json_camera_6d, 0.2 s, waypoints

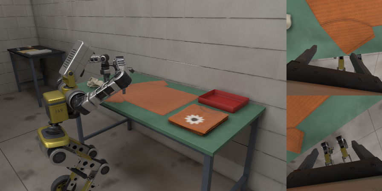R -154 -40 1567, 2 93 37, 40 33 -86, 100. L -310 -110 1879, 2 93 36, 40 33 -86, 100. Base. Camera 1506, -2 -93 -36
{"right": {"position": [-0.154, -0.040, 1.567], "rotation": [0.918, -0.162, 0.362, 0.396, 0.329, -0.857], "gripper": 0.100}, "left": {"position": [-0.310, -0.110, 1.879], "rotation": [0.917, -0.165, 0.362, 0.397, 0.326, -0.858], "gripper": 0.100}, "base": [0.000, 0.000, 0.000]}

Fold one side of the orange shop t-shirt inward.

{"right": {"position": [-0.115, -0.025, 1.569], "rotation": [0.969, -0.109, 0.223, 0.248, 0.351, -0.903], "gripper": 0.095}, "left": {"position": [-0.308, -0.097, 1.873], "rotation": [0.970, -0.109, 0.216, 0.240, 0.349, -0.906], "gripper": 0.095}, "base": [0.000, 0.000, 0.000]}
